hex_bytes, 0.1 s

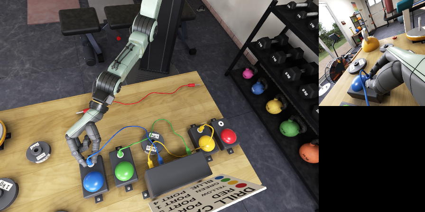R -160 608 145, 29 52 -80, -94 0 -34, 0, tips 20 42 148, 22 68 151, 8 53 83, -13 49 73. Base. Camera 679, 10 85 51, 99 -12 0

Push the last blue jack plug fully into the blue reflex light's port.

7CE7F7828800800800FFE800800800800800800800800800800800800800800800
